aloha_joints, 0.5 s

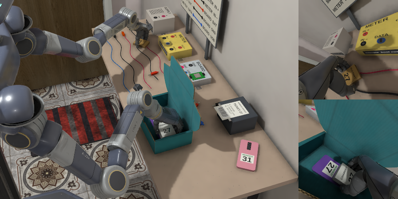R joints 21 47 -71 86 18 -75 51, 552 -29 32, -1 4 -100, 100 7 0, 51, tips 15 11 125, 20 77 126, 4 77 125, -13 76 121, -28 75 109. L joints 24 62 38 30 -39 -49 4, 626 589 15, -4 5 -100, -71 -70 -1, 58, tips 15 -11 124, 21 -84 125, 4 -83 126, -13 -84 121, -27 -85 109. Torso joints 557. Base. Camera 202 -978 1118, 21 70 -68, 96 -29 0
[0.410, 1.087, 0.664, 0.522, -0.685, -0.864, 0.078, 0.61, 0.015, -0.011, 0.124, 0.021, -0.084, 0.125, 0.004, -0.083, 0.126, -0.013, -0.084, 0.121, -0.027, -0.085, 0.109, 0.358, 0.824, -1.239, 1.501, 0.316, -1.312, 0.893, 0.53, 0.015, 0.011, 0.125, 0.020, 0.077, 0.126, 0.004, 0.077, 0.125, -0.013, 0.076, 0.121, -0.028, 0.075, 0.109, 0.557, 0.000, 0.000, 0.000]

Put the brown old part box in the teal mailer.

[0.411, 1.088, 0.664, 0.519, -0.686, -0.863, 0.079, 0.45, 0.015, -0.018, 0.124, 0.021, -0.076, 0.125, 0.004, -0.073, 0.126, -0.013, -0.075, 0.121, -0.027, -0.076, 0.109, 0.357, 0.825, -1.239, 1.500, 0.317, -1.313, 0.893, 0.64, 0.015, 0.007, 0.125, 0.021, 0.083, 0.126, 0.004, 0.083, 0.125, -0.013, 0.083, 0.121, -0.028, 0.084, 0.109, 0.557, 0.000, 0.000, 0.000]
